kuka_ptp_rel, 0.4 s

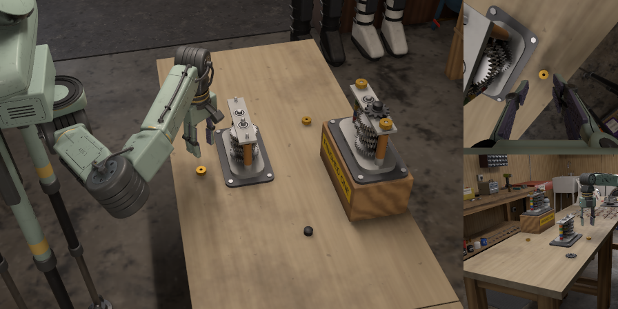R joints 74 102 -68 132 113 -97 -60, 551 -26 107, 0 0 -100, -84 -54 0, 44. Torso joints 607. Base. Camera 459 -1108 1054, 11 73 -68, 98 -19 -4

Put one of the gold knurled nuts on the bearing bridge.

PTP_REL {A1 0.19, A2 -4.46, A3 -3.76, A4 3.47, A5 -5.49, A6 0.36, A7 -12.99}
